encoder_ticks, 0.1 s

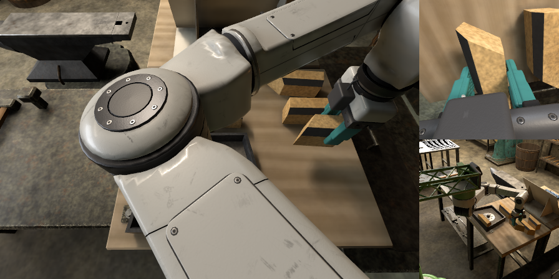R joints -51 81 87 108 -82 -96 -149, 747 -28 970, 0 0 -100, 100 4 0, 48. Torso joints 422. Base. Head 6 62. Camera 506 202 1324, 47 5 -88, 11 -99 0
1468,2965,3033,3282,1114,953,355,48,422,0,0,2048,2117,2754

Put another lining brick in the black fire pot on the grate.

1453,2993,3012,3297,1078,941,400,38,422,0,0,2048,2117,2753
